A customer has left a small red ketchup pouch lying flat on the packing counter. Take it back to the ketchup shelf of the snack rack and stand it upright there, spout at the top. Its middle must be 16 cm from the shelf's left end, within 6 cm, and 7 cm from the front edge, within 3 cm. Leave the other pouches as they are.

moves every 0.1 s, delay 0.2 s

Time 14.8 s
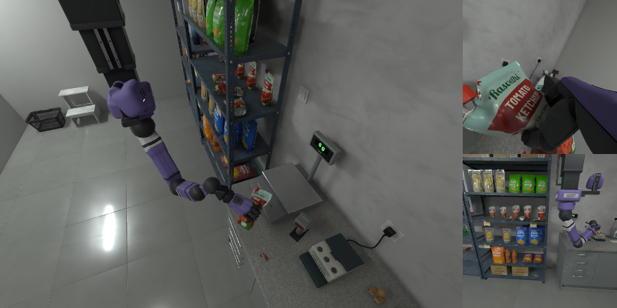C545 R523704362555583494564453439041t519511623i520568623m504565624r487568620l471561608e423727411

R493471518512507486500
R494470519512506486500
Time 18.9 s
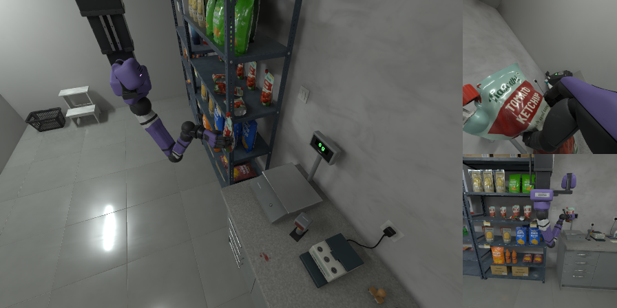C545 R494662444597517516519484403041t516511623i520568623m504565624r487568620l472561608e403734482

B433501500
B431500501
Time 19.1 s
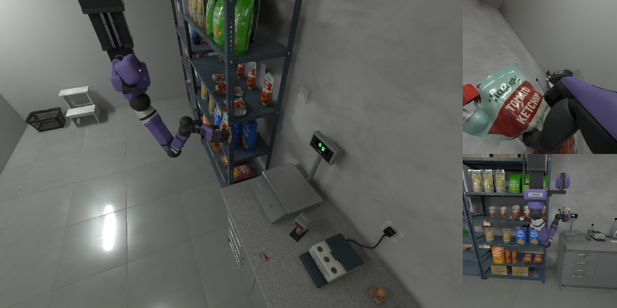C545 R489662456597517516519484403041t516511623i520568623m504565624r487568620l472561608e398734494

B429500501
B427501501
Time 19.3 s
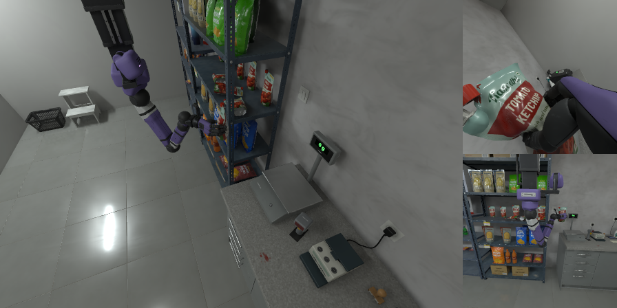C545 R485662469597517516519484403041t516511623i520568623m504565624r487568620l472561608e394734507

B425501500
B424500500
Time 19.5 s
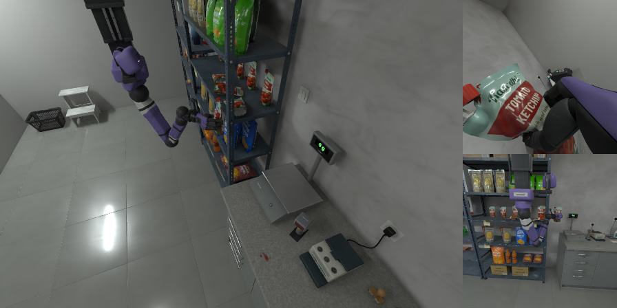C545 R480662482597517516519484403041t516511623i520568623m504565624r487568620l472561608e389734520

B422500501
B421501501
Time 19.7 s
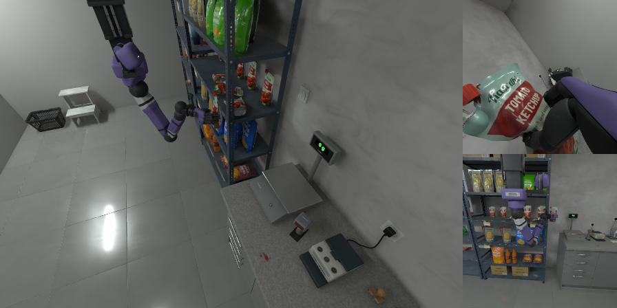C545 R475662497597517516519484403041t516511623i520568623m504565624r487568620l472561608e384734534

B420501501
B419501501
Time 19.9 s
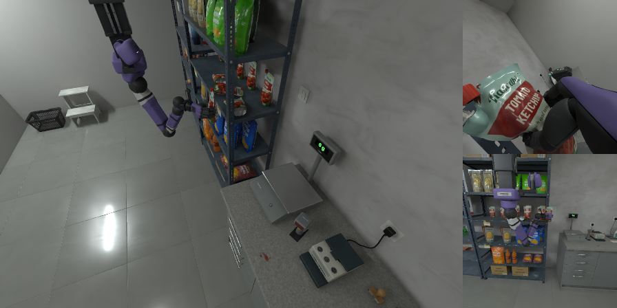C545 R469662511597517516519484403041t516511623i520568623m504565624r487568620l472561608e378734549

B418501501
B418501501
